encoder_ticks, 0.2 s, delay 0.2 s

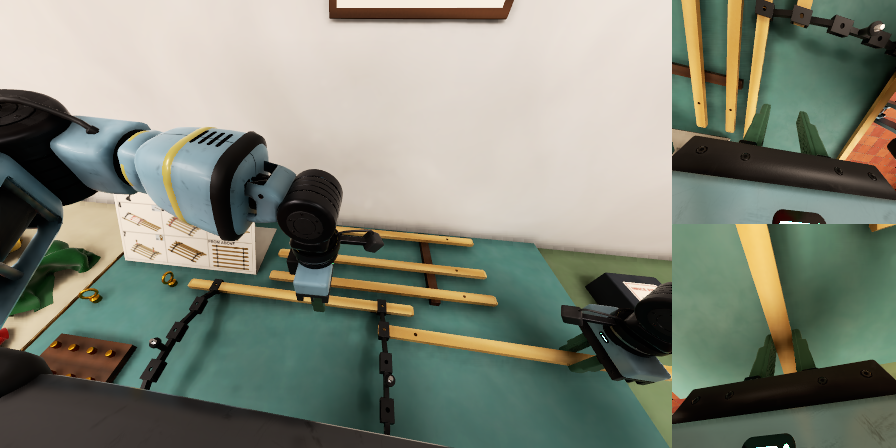R joints 110 83 -110 114 80 -70 -56, 375 -447 53, 0 0 -100, 100 -1 0, 23. L joints 126 26 -104 119 98 -77 3, 376 67 181, -1 -1 -100, -100 -3 1, 38. Torso joints 447. Base. Head 8 44. Camera 171 11 565, 71 10 -69, 14 -99 0
3298,2993,796,3351,2962,1250,1408,23,3479,2343,868,3406,3166,1174,2076,38,447,0,0,2048,2139,2548

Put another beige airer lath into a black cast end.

3335,2891,745,3434,2931,1253,1596,0,3483,2345,870,3407,3167,1172,2076,36,445,0,0,2048,2141,2547
